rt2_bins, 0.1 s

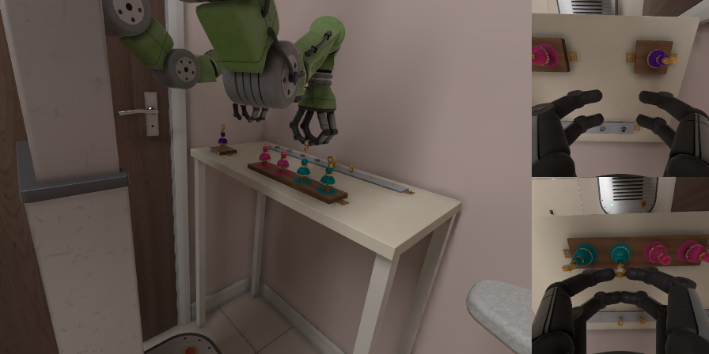R 403 -70 112, 0 0 -100, 1 100 0, 12, tips 18 -14 130, 18 14 130, -18 6 130, -18 -5 130. L 447 261 123, 0 0 -100, 1 100 0, 45, tips 18 30 131, 18 -31 131, -18 -31 131, -18 31 131. Base. Camera -159 -523 257, 63 70 -32, 76 -65 7

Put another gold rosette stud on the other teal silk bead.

0 128 128 128 128 128 128 255 128 128 128 128 128 128 128 128 128 128 128 128 128 128 128 128 128 128 163 128 128 128 128 128 128 128 128 128 128 128 128 128 128 128
